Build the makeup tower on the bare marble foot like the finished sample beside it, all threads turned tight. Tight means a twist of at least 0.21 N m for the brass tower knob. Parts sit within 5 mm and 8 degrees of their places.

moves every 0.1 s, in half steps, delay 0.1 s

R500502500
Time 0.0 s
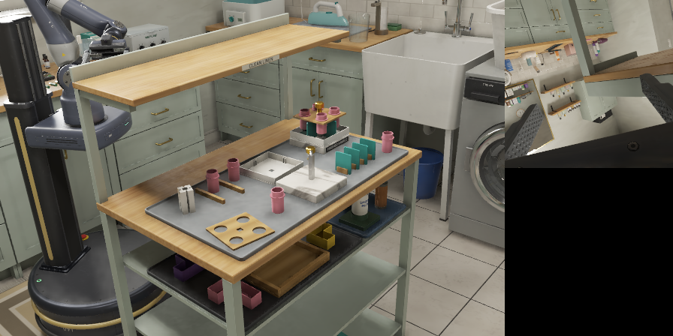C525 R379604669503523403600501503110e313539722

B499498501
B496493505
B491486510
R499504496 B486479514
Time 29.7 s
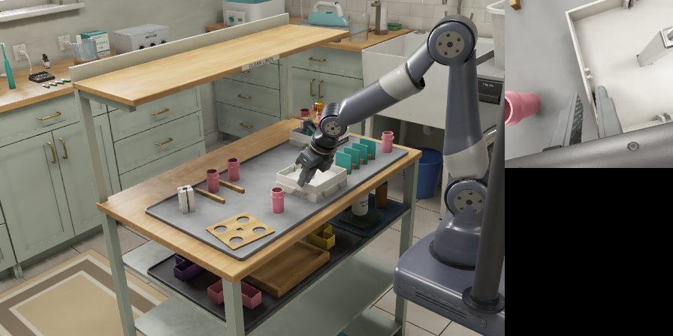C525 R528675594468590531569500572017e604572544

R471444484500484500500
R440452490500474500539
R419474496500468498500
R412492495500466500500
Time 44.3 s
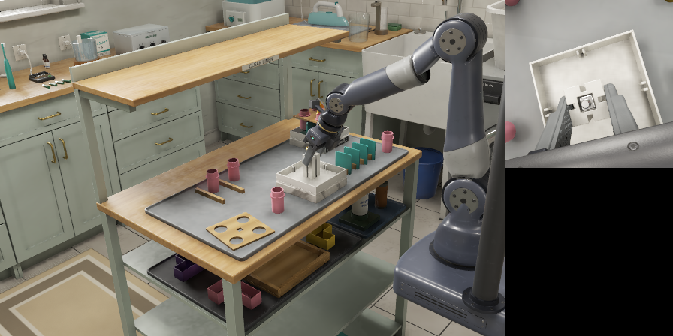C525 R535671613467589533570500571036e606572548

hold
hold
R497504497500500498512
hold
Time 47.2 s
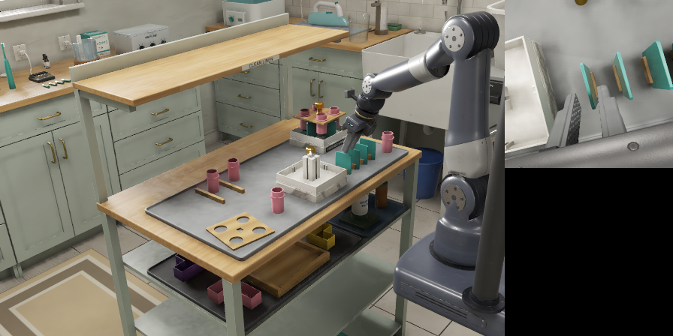C525 R564673633471592528570500572022e611572552

R485538508
R489528505
R492522502
R494514501
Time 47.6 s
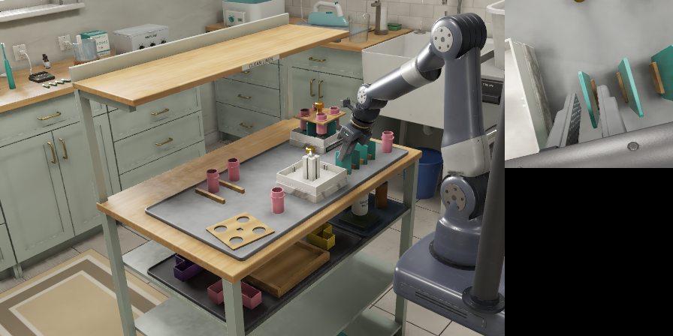C525 R562679635471592528570500572022e608573557

hold
hold
R497500497502500500478
hold
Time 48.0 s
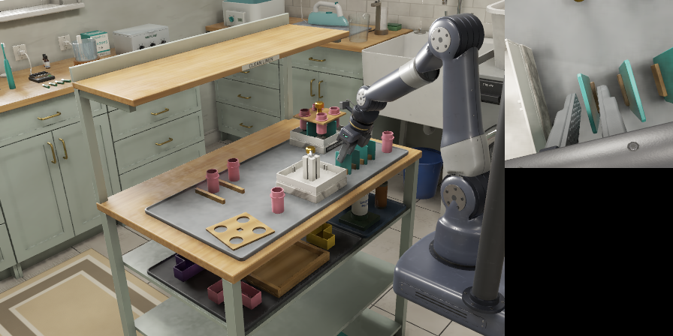C525 R562680635471591528570500572017e608573558

hold
hold
hold
hold
R497484497
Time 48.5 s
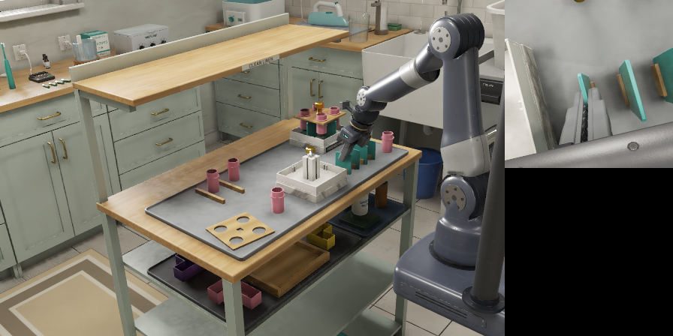C525 R562680635471591529570500572003e608573558

R497464497
R493450489
R487442481
R474440461
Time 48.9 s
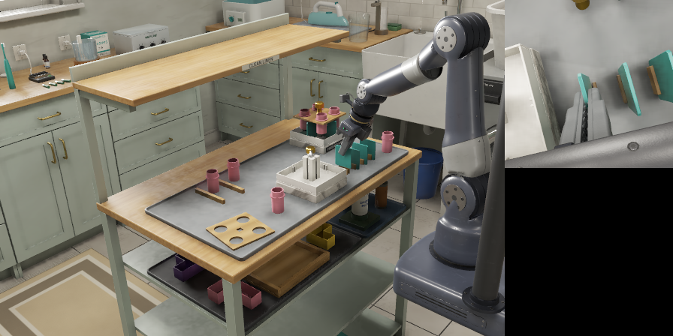C525 R561671634471591529570499572003e611572551

R459442442
R453442433
R452444430498498500500
R450450430
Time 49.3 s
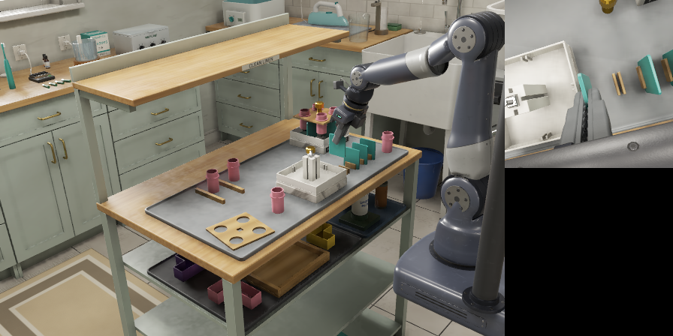C525 R553658622471591529570499572003e616570541

R450458430
R455476437
R465496449
R478514468
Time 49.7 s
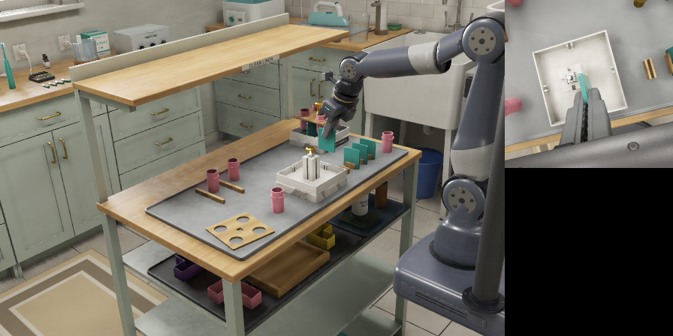C525 R544650608471591529569499572003e619570538

R488522486
R495518495
hold
hold
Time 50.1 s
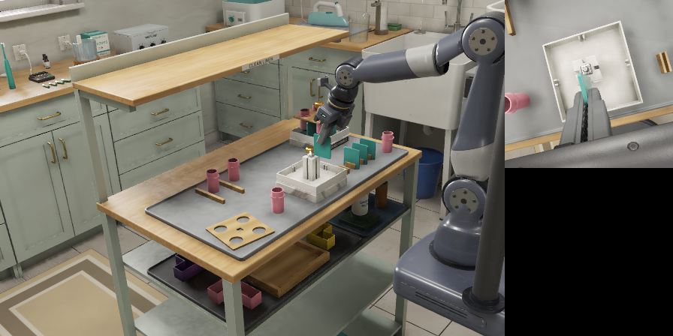C525 R542653606471591528569500572003e619570538

hold
R497504497
R497508497
R499512496
R499514496
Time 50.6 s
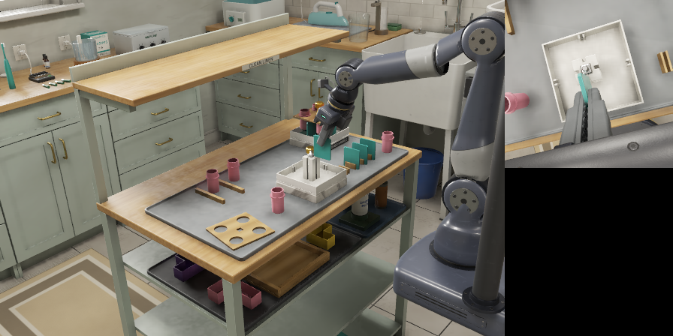C525 R542654606471591528569500572003e618570538

R498514499
R498512499
R497512497
R497514497
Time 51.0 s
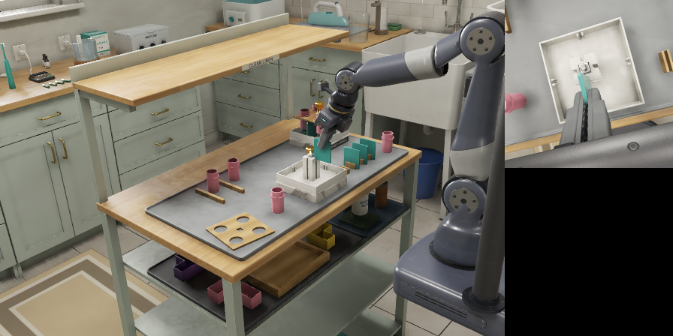C525 R542656606471591528569500572003e618570539

R497514497
R497514497
R497512497
R497512497
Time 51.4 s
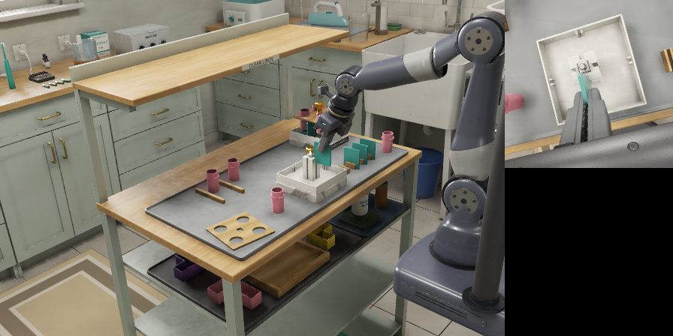C525 R542659606471591528569500572003e617570540

R497512497
R497514497
R498514499
R498514499
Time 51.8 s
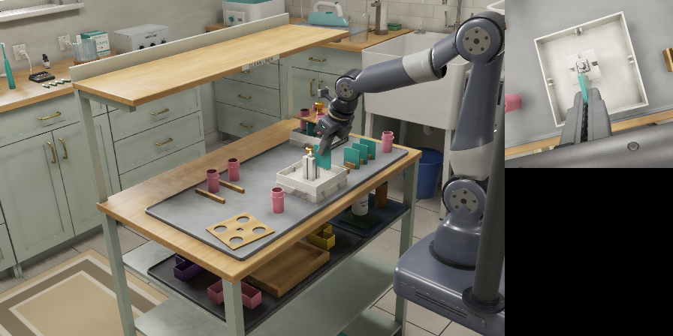C525 R542661606471591528569500572003e616570540

R497512497
R497514497
R497514497
R497512497
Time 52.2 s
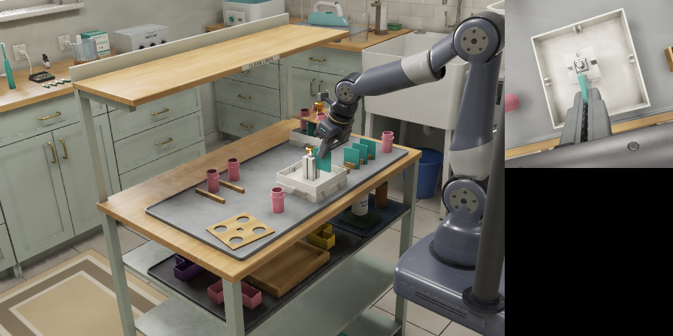C525 R542663606471591528569500572003e615571541

R497512497
R497514497
R498514499
R498512499
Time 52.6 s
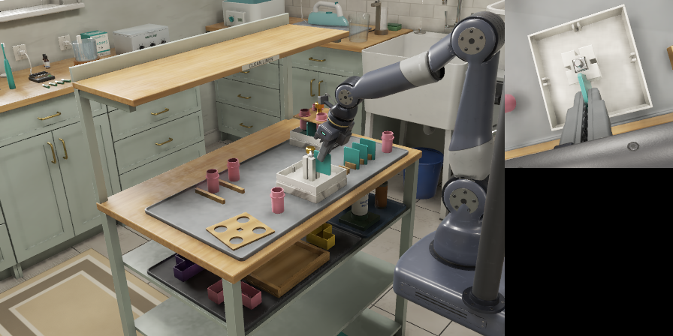C525 R542666606471591528569500572003e614571542

R497514497
R497514497
R497514497
R497512497
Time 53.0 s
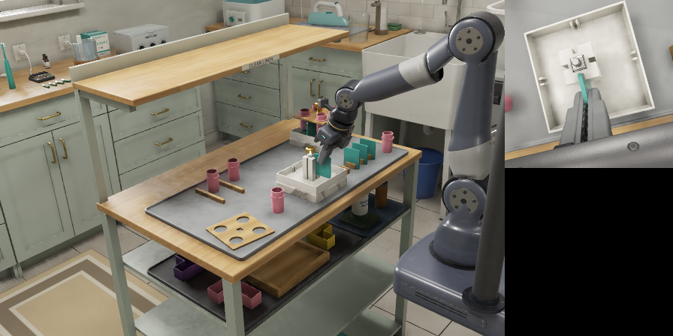C525 R542668606471591528569500572003e613571543

R497514497
R497514497
R497514497
R497512497
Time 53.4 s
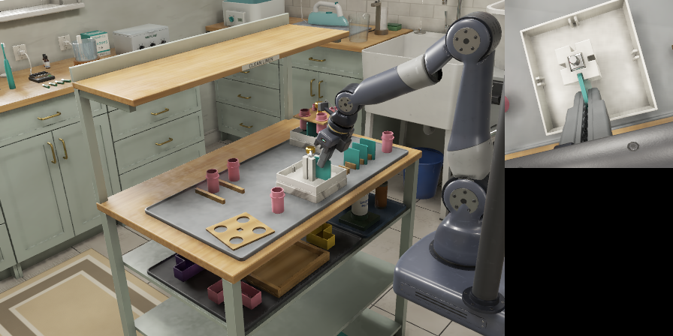C525 R542670606471591528569500572003e612571543

R498514499
R498514499
R497510497
R497508497
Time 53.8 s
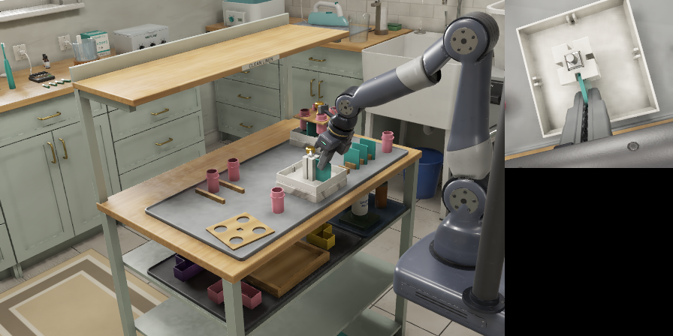C525 R542672606471591528569500572003e611571544

R497502497
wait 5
R497502497500500498513
hold
R497504497500500500500
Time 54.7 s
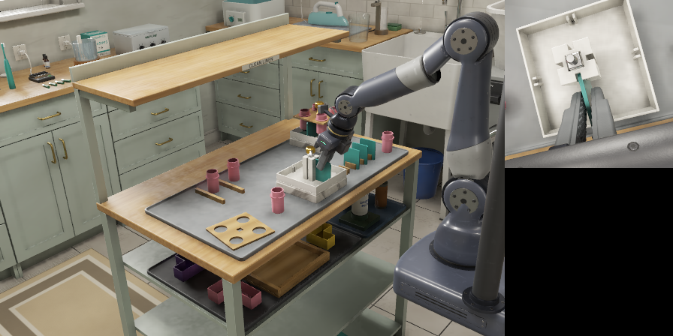C525 R542672606471592528569500572016e611571544

hold
hold
hold
R504484491
R509466485
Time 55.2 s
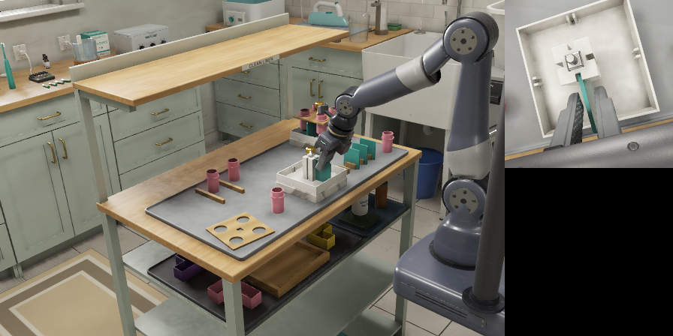C525 R542672606471591528569500572016e612571543

R517454487
R524452496
R536462522
R549476548500500498506
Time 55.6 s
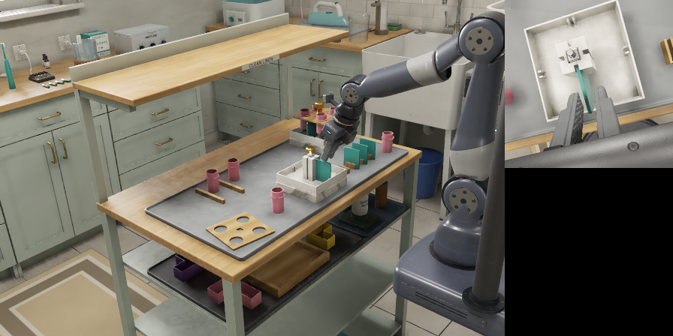C525 R547661605470591528569500572016e620570538

R555494565
R557508572
R560518574502502500500
R560522576
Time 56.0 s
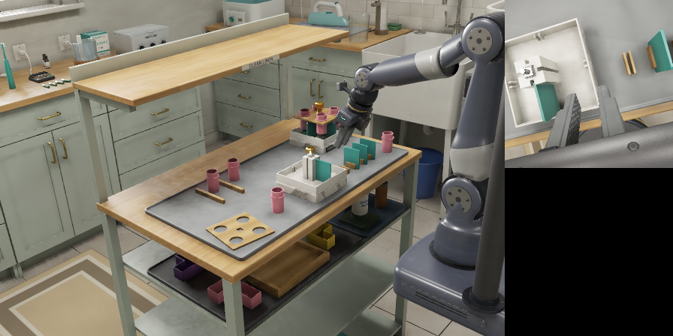C525 R560660620471592528569500572022e618570540

R557522570
R551520564
R538514546
R524510531
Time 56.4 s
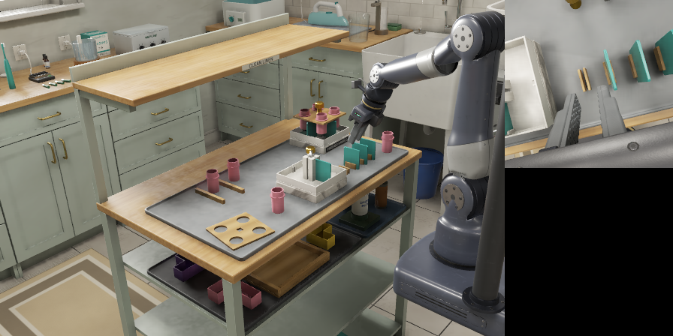C525 R572664635470591528569500572022e615571548

R510506514
hold
hold
R497502497
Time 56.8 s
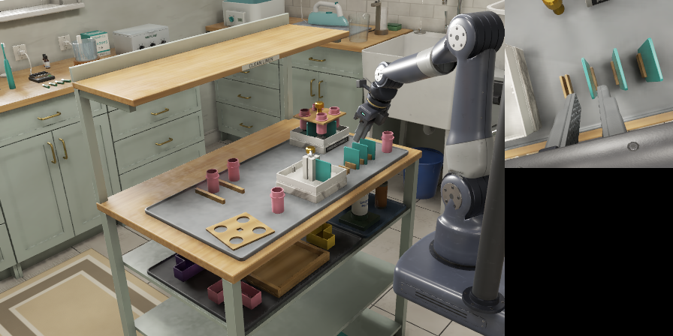C525 R574665638471591528569500572022e615571549

R497504497
R492516502
R487530507
R484542510
R484546512
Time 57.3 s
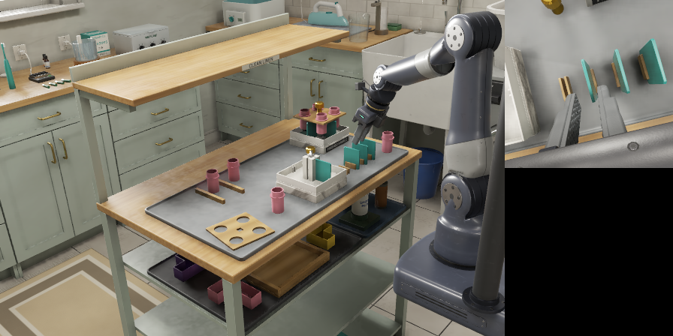C525 R573669640471591528569500572022e613572554

R484544510
R485538508
R489528507
R491522504
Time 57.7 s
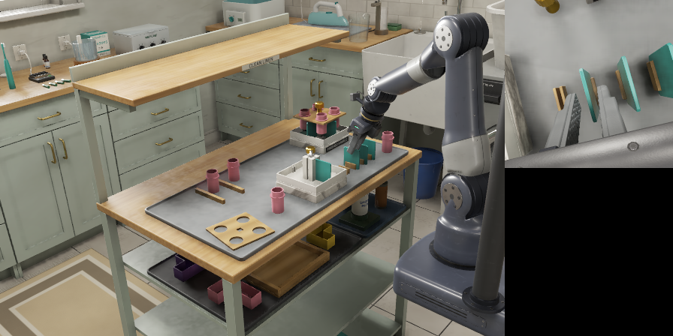C525 R570678642471591528569500572022e610574560

hold
hold
hold
R498502499500502500478
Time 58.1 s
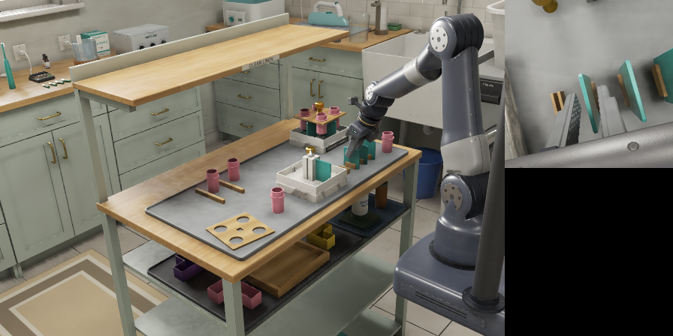C525 R569680643471591528569500572022e609574562

hold
hold
R499502496
hold
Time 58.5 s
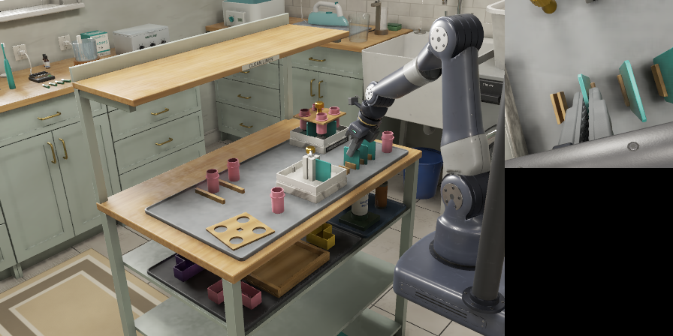C525 R569680643471591529570500571003e609574562

hold
hold
hold
R497484497
R495464497
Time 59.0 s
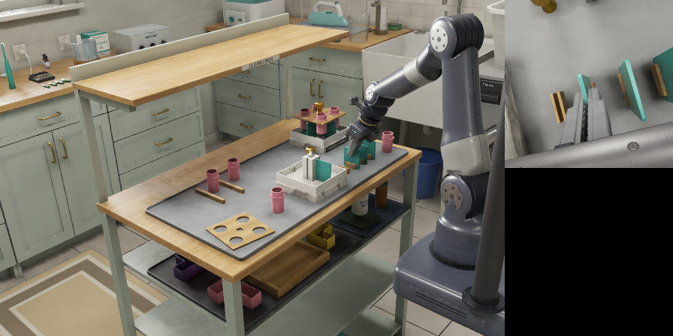C525 R569678643471591529570500571003e610574561

R488448493
R478444485
R456444474
R433450463
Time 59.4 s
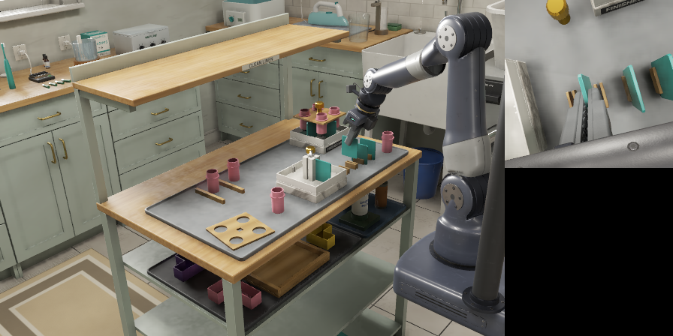C525 R565666640471591529570500571003e611572554

R421454458
R421454456
R420454454498500500500
R419458454
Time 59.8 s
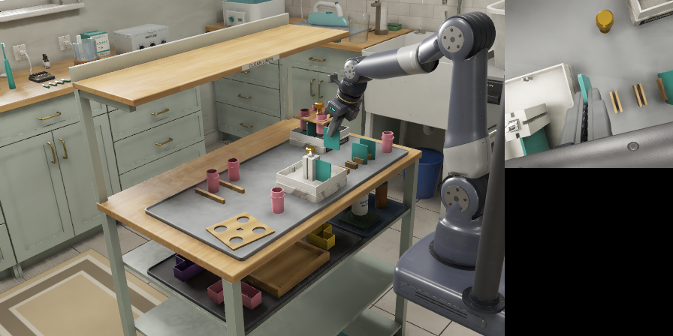C525 R548656631471591529570500571003e610572549

R417466455
R421476456
R433488461
R445502468
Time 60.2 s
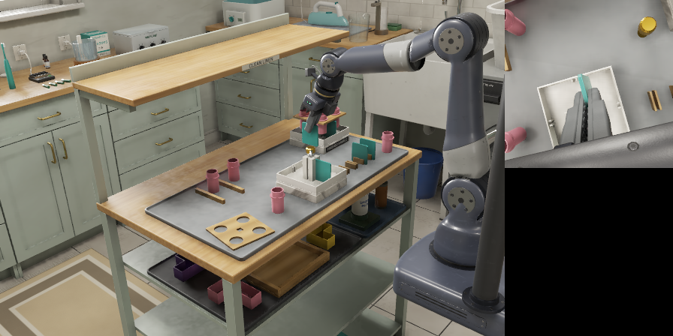C525 R532649622471591529570500571003e606572549

R464514480
R485522489
R497516495
hold
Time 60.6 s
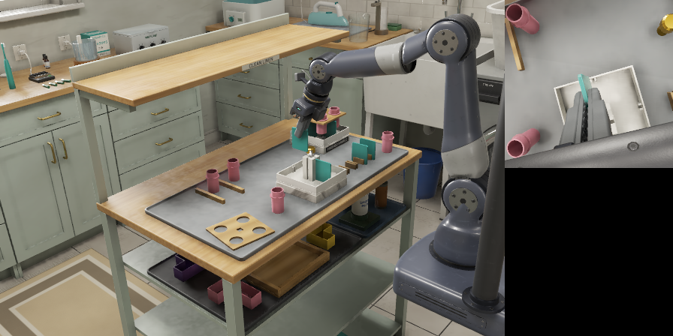C525 R527652620471591528570500571003e604573550

R498502499
hold
hold
hold
R500504498500502500500
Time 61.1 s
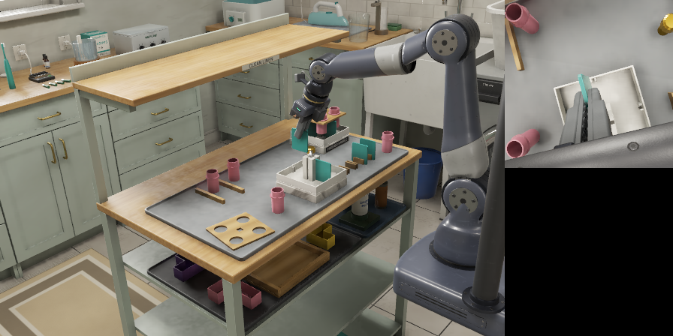C525 R527652620471591528570500571003e603573550

R500508498
R500512498502502500500
R497512497
R497512497500500500500
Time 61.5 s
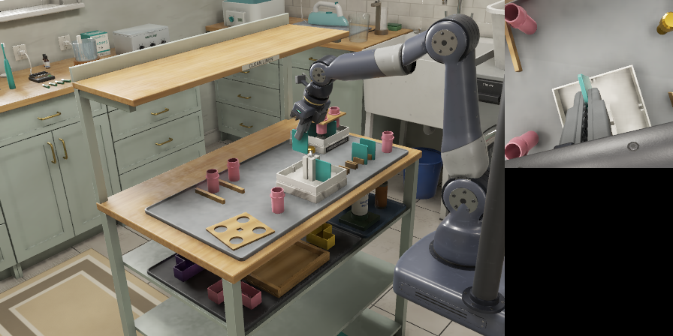C525 R527654620471591530571500570003e603573550

R500512498
R500514498
R497514497
R497512497
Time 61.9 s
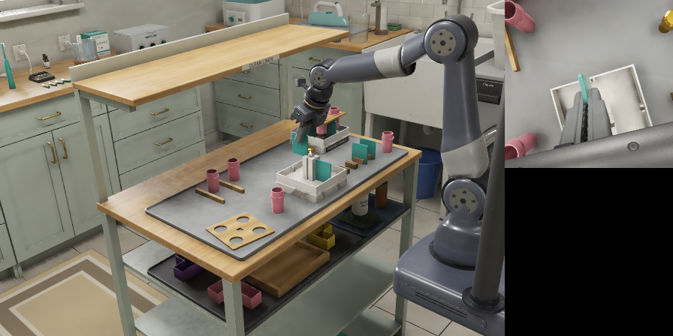C525 R527657620471591529571500570003e602573551

R499512496
R500514498
R498514499
R497512497
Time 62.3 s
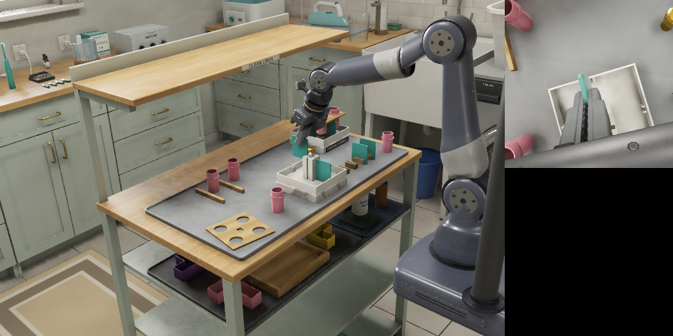C525 R527659620471591529571500570003e602573551

R499512496
R499512496
R498512499
R498512499
